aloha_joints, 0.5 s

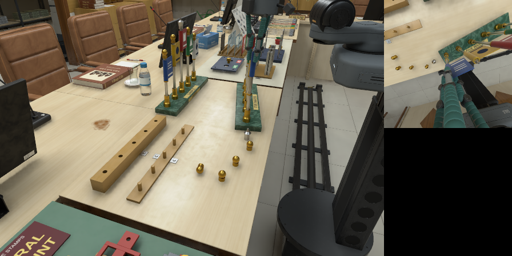R joints -25 3 -2 132 -14 57 -19, 415 156 275, 2 2 -100, 44 -90 -1, 17. Torso joints 807. Base. Camera 294 1075 535, 30 -80 -52, -94 -35 0
[-0.438, 0.052, -0.043, 2.309, -0.253, 0.996, -0.339, 0.14, 0.807, 0.000, 0.000, 0.000]

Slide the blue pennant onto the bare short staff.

[-0.453, 0.074, 0.097, 2.445, -0.153, 0.667, -0.259, 0.11, 0.807, 0.000, 0.000, 0.000]
